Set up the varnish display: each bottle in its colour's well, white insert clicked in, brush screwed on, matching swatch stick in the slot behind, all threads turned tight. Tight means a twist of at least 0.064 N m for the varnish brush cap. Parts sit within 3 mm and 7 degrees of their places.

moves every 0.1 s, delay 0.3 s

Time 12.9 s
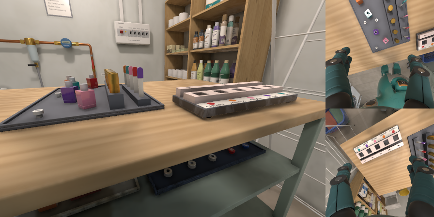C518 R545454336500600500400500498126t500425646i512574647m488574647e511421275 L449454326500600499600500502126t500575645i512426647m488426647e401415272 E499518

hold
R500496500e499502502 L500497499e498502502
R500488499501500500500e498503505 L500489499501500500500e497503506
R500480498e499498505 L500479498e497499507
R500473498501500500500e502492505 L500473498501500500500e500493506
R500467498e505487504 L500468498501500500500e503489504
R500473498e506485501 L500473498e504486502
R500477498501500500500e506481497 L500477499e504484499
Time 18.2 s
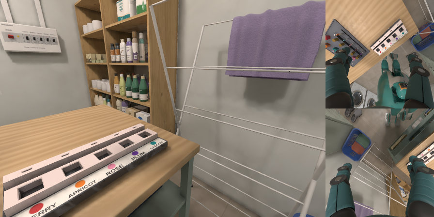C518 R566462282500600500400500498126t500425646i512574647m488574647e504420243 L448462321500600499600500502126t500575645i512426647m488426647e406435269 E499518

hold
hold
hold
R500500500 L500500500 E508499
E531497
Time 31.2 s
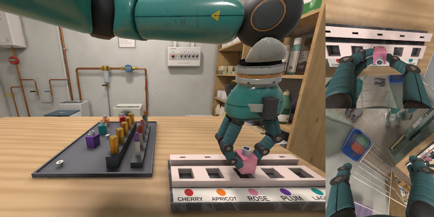C515 R586463219500600500430500572126t500425646i512574647m488574647e515421238 L541539312511599513599489500023t500520645i512480646m488481646e467469335 E545514

L498502498499501500500
L498501498
L498501498499500501500
L500503500497500504500
L501506502495500506500
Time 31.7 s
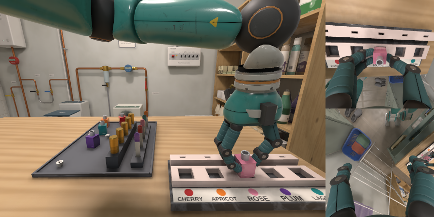C515 R586463219500600500430500571126t500425646i512574647m488574647e515421238 L540540311511599512599489500023t500520645i512480646m488481646e467470335 E545514

L502507503494500507500
L502506503494500506500
L501505502495500505500
L501504501497500503500
L500503501498500502500
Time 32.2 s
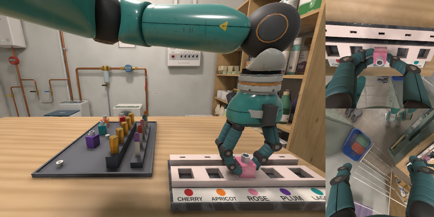C515 R586464219500600500430500571126t500425646i512574647m488574647e515421238 L541543312502600504600498500023t500521645i512481646m488481646e470472334 E545514

hold
hold
Lt500490497i500507498m500508498
Lt500497499i500503499m500503499
Lt500501500i500499500m500499500
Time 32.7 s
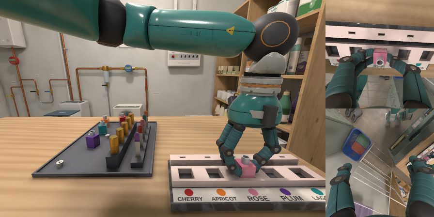C515 R586464219500600500430500571126t500425646i512574647m488574647e515421238 L541544312499600500600501500024t500522646i512480646m488480646e471473334 E545514

Lt500502500i500498500m500498500
Lt500503500i500497500m500497500
Lt500504500i500496500m500496500
Lt500505500i500495500m500495500
Lt500503500
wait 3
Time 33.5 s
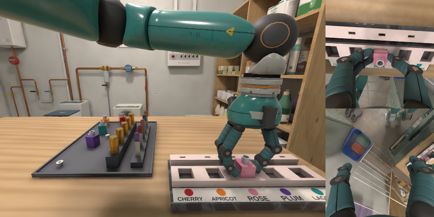C515 R586463219500600500430500571126t500425646i512574647m488574647e515421238 L541544312499600501600501500035t500527646i512475646m488475646e471473334 E545514

hold
L499488500
L498475502t500501500i500499500m500499500
L492467506
L482467510500501500500
L470474518500503500500i500499500m500499500
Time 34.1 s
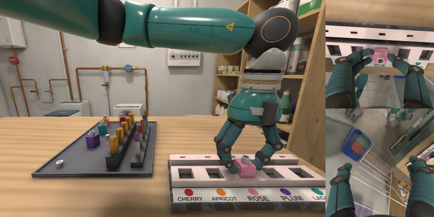C515 R586463219500600500430500572126t500425646i512574647m488574647e515421238 L540537313499600501600501500037t500528646i512474646m488474646e470470334 E545514

L461483524500504500500
L455491527500504500500e451489506
L452496528500504500500e448490503
L450498528499504501500e447492499
L450498527499504501500e448492495
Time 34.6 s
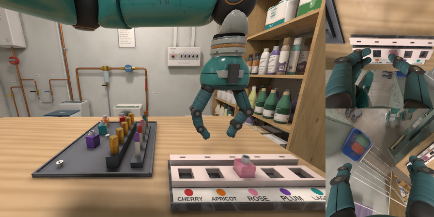C515 R586464219500600500430500571126t500425646i512574647m488574647e515421238 L524527323499600501600501495039t500528646i512473646m488473646e451463338 E545514

L450498526500504500500
L448500524500504500500
L448500522500504501500
L448500520500505501500
L447501518500505500500
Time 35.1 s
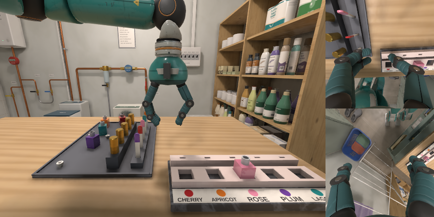C515 R586464219500600500430500571126t500425646i512574647m488574647e515421238 L497526337500600500599500488039t500528646i512473646m488473646e423459334 E545514

L445501516500504500500
L445502515500504500500
L445503514500504501500
L446503514500504501500
L449504513500504500500
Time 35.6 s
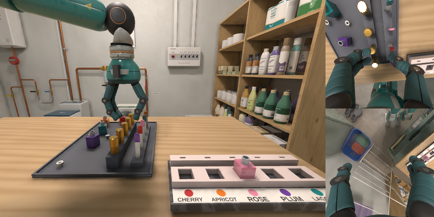C515 R586464219500600500430500571126t500425646i512574647m488574647e515421238 L466527347500600500598500479039t500528646i512473646m488473646e400452322 E545514

L459512510
L472520507500502500500
L486522504
L494519502
L499511500
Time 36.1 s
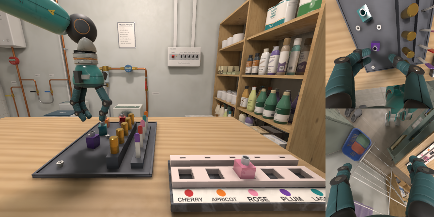C515 R586464219500600500430500572126t500425646i512574647m488574647e515421238 L446533352501600500597499474039t500528646i512473646m488473646e389447311 E545514

hold
L500500500
hold
L500501500
L501507500
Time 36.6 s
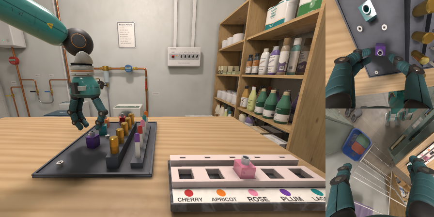C515 R586464219500600500430500571126t500425646i512574647m488574647e515421238 L444538353500600500596500474039t500528646i512473646m488473646e390447312 E545514

L502514500
L501518500
L500519500
L500516500
L500512500
L500507500
